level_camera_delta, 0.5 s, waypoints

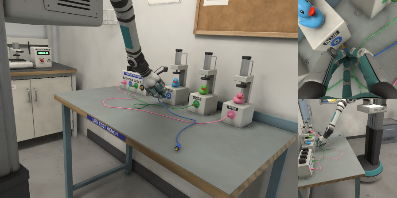R 88 296 1168, 59 77 24, -61 62 -50, 10, tips 0 -12 145, 11 -4 145, 10 9 146, -10 10 146, -11 -4 145. Base. Camera 358, 2 27 96, 100 -7 0

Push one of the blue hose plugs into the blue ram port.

R500499500497480494490t500502499i497501498m495496497r505496497l503501498 B500500500
